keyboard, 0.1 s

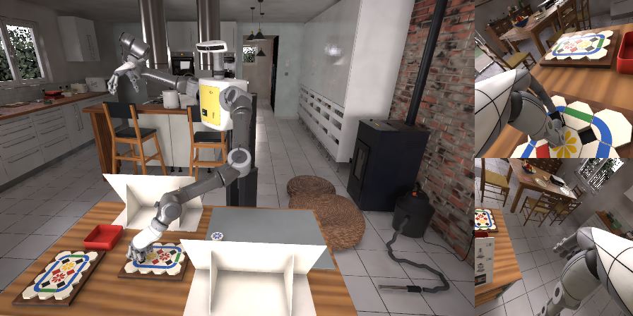R -572 165 1333, 0 100 0, -80 0 -60, 104, tips 9 -10 133, 25 112 135, 7 113 135, -11 113 131. L -364 714 762, -16 98 13, 70 3 71, 6, tips 17 -36 123, 18 -67 124, 7 -49 68, -11 -47 61. Base. Camera 1609, 0 37 93, 100 -1 0

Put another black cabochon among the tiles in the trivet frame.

L> f2 x6
